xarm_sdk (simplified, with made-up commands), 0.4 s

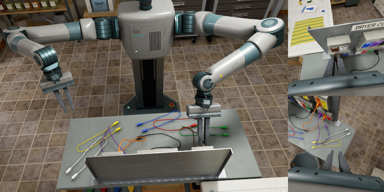R 528 -384 226, 29 10 -95, 34 -94 0, 22. L 706 200 170, 57 0 -82, 0 -100 0, 11. Base. Camera 1130 -25 1002, -64 -1 -77, 4 100 -5
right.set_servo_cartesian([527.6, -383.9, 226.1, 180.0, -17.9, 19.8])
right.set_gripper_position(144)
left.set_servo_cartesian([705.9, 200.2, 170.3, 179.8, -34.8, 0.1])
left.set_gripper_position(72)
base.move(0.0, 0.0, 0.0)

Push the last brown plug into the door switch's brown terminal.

right.set_servo_cartesian([527.2, -384.0, 226.3, 180.0, -17.9, 19.8])
left.set_servo_cartesian([709.2, 200.1, 170.3, 179.8, -34.9, 0.1])
left.set_gripper_position(0)
base.move(-0.1, 0.0, 0.0)
